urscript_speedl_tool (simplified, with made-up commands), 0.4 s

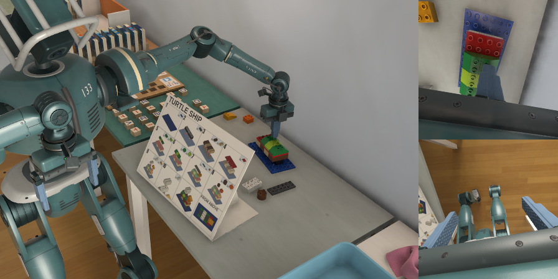R -299 684 785, 0 100 0, -73 0 -69, 110. L 248 948 1414, 0 100 0, 93 0 38, 0. Base. Camera 1795, 1 57 82, 100 -1 0

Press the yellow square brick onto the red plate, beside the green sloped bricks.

right: speedl(in_tool([0.000, 0.000, 0.000, 0.00, 0.00, 0.00]), a=5)
right: rq_move(0)
left: speedl(in_tool([0.048, -0.112, -0.064, 0.00, 0.00, -0.17]), a=5)
left: rq_move(162)
set_base([0.000, 0.000, 0.000])
